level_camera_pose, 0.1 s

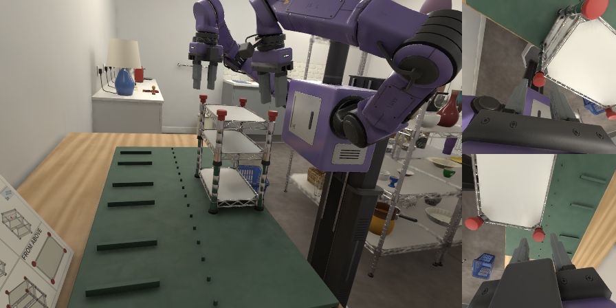R -78 82 905, 0 100 0, -79 0 -62, 42. L 115 83 710, 20 97 13, -59 2 81, 42. Base. Camera 407, 3 32 95, 100 -10 0
R480520476500600500421500438042 L529521428520597513441502581042 B500500500

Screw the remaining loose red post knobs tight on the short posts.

L529519428516598510426505567042
